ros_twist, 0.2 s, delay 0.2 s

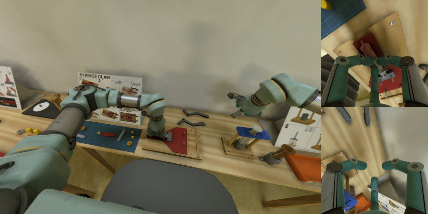R 548 -323 171, 44 -9 -90, 57 -75 35, 39, tips 0 -28 133, 24 14 132, -24 14 132. L 424 88 40, 1 0 -100, 100 3 1, 11, tips 0 14 132, 12 -6 131, -11 -6 131. Base. Camera 103 13 582, 70 12 -70, 17 -98 0

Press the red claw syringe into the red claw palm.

right_twist: {linear: {x: 0.018, y: 0.195, z: -0.092}, angular: {x: 0.01, y: -0.01, z: 0.35}}
right_gripper: {position: 0.033}
right_thumb: {thumb_x: 0.000, thumb_y: -0.004, thumb_z: 0.000}
right_index: {index_x: 0.003, index_y: -0.001, index_z: 0.000}
right_middle: {middle_x: -0.003, middle_y: 0.004, middle_z: 0.000}
left_twist: {linear: {x: 0.012, y: 0.136, z: 0.122}, angular: {x: 0.01, y: -0.46, z: 0.00}}
left_gripper: {position: 0.015}
left_thumb: {thumb_x: 0.000, thumb_y: 0.000, thumb_z: 0.000}
left_index: {index_x: -0.003, index_y: 0.005, index_z: -0.010}
left_middle: {middle_x: 0.009, middle_y: 0.005, middle_z: -0.013}
cmd_vel: {linear: {x: 0.000, y: 0.000}, angular: {z: 0.00}}
